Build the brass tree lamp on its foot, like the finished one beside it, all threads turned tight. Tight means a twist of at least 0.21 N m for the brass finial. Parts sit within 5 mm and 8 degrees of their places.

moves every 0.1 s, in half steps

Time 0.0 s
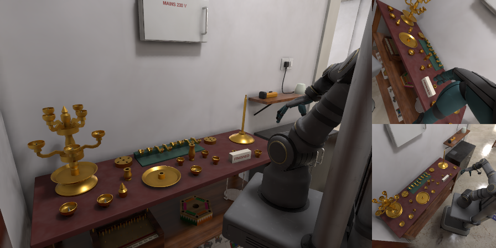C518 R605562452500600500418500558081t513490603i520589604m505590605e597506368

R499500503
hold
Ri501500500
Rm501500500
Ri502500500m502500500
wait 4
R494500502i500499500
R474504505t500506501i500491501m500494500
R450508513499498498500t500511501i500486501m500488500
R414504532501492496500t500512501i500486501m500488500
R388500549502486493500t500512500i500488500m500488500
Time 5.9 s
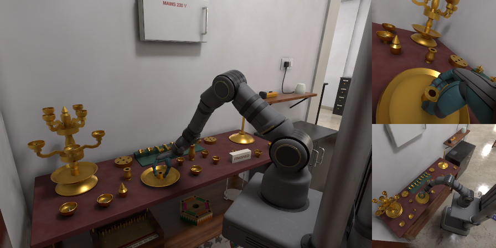C518 R476624455486592464406499534024t514522603i520559604m505559603e536523424

R500484500
R500476500t502528489i498486496
R500472500
hold
R501482502m499485494
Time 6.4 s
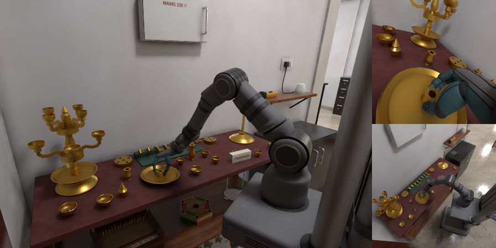C518 R475621455487592463406500534024t512522604i520558605m506559605e537521423

hold
hold
hold
Rt505528489
R506484506500502500500
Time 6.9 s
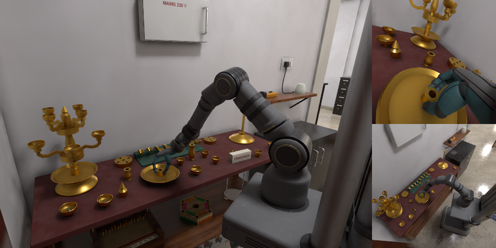C518 R475620455487592463406500534024t512522604i520558605m506559605e537521423

R514464516500504500500
R530442536500510500500
R550424563500518500500
R565414583502526499500
R573408595502530499500
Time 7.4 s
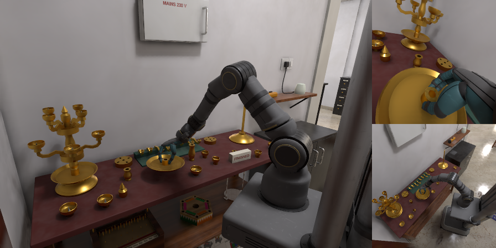C518 R482610464484592465409500542024t513522604i520558605m506559605e543515421

R576406596502534499500
R574406597502536499500
R571406596502534499500
R566408592502530499500t506528489
R557420578502524499500
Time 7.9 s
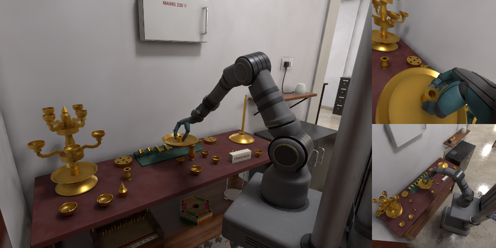C518 R497591485476593471422500563024t513522604i520558605m506559605e552509420

R541440558
R527462535
R513480519
hold
hold
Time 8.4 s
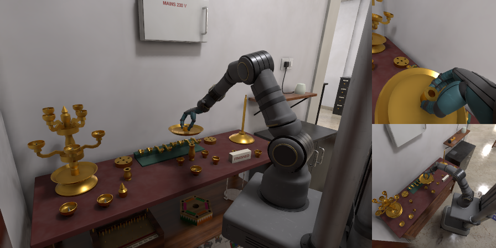C518 R503583493475593473426500568024t515522604i520558605m506558605e554509420

hold
Rt502528489m499486494
hold
hold
R501496497
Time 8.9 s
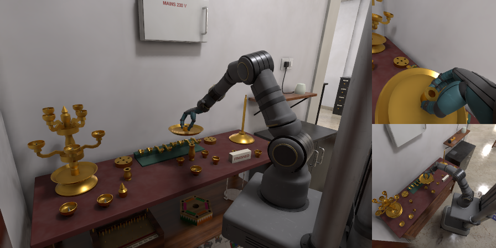C518 R503583493475593473426500568024t515522604i520558605m505558605e554509420

hold
hold
hold
B500500499
B503498491
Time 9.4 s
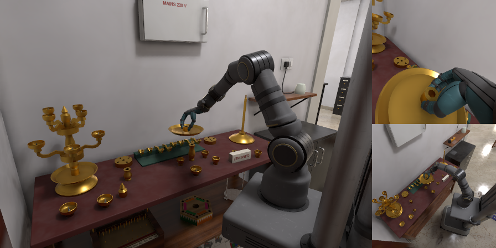C518 R503583493475593473427499568024t515522604i520558605m505558605e554509420

Rt501528489m500486493 B508493477
B513488460
B517484446
B520482436
R501496502 B521480431
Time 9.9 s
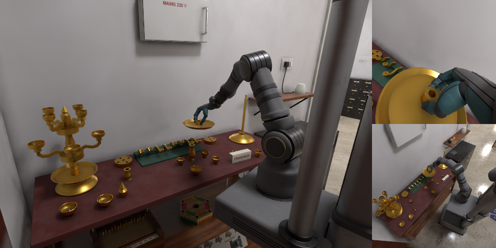C518 R522583517470593478440500580024t513522604i520558605m505559604e558509435

B521480431
B520481436
B517484444
B513487457
B509492472
